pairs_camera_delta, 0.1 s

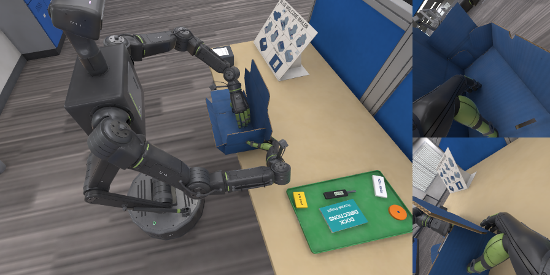R 219 7 962, -63 -39 67, 77 -28 57, 86, tips 14 -3 125, 21 97 126, 4 97 125, -13 97 122, -28 94 107. L 158 -98 1130, 15 58 80, -24 -76 60, 96, tips 17 10 124, 21 -102 126, 5 -101 124, -13 -104 122, -28 -101 104. Base. Camera 1664, -7 -58 -81

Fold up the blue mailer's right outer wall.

R: position x=+6 y=-6 z=-2 rotation rx=-0.9 ry=-5.7 rz=+6.6 grip=+1 thumb thumb_x=+2 thumb_y=+0 thumb_z=+0 index index_x=+0 index_y=+1 index_z=+0 middle middle_x=+0 middle_y=+2 middle_z=+0 ring ring_x=+0 ring_y=+3 ring_z=+0 little little_x=-1 little_y=+6 little_z=-3 | L: position x=-1 y=+6 z=+16 rotation rx=+0.8 ry=-0.5 rz=+0.4 grip=-1 thumb thumb_x=-2 thumb_y=-2 thumb_z=+1 index index_x=-1 index_y=+0 index_z=+0 middle middle_x=-1 middle_y=+0 middle_z=+1 ring ring_x=+0 ring_y=+0 ring_z=+0 little little_x=+0 little_y=-2 little_z=+0 | base forward=+0 left=+0 turn_left=+0.0
